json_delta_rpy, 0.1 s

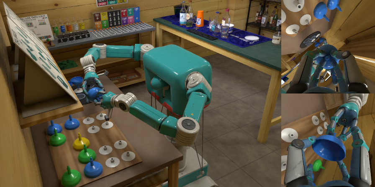R 526 11 215, 18 83 -53, 88 10 46, 76, tips 0 -48 123, 77 0 121, 0 42 123, -76 0 122. L 520 66 210, 38 -88 -27, 92 40 -2, 20, tips 0 17 123, 17 0 123, 0 -17 124, -16 0 123. Base. Camera 803 1174 871, -37 -79 -49, -89 45 -5

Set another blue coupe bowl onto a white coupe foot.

{"right": {"position": {"x": -0.3, "y": -2.0, "z": 0.0}, "grip": 0.48, "index": {"index_x": -1.7, "index_y": 0.0, "index_z": 0.7}}, "left": {"position": {"x": -0.3, "y": 4.1, "z": 0.0}, "grip": 0.28}}
